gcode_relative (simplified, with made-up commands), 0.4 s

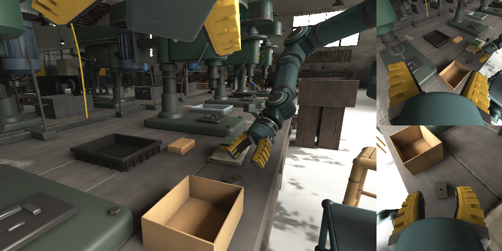R 458 37 67, 35 70 -62, 89 -45 0, 57. L 455 421 328, 67 -61 -41, -72 -67 -17, 87. Camera 339 575 292, 46 -86 -24, -88 -47 -2

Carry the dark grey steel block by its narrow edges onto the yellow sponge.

T1 G91 G1 X11.0 Y20.2 Z-31.8 A-0.2 B0.1 C-0.5 S56.1
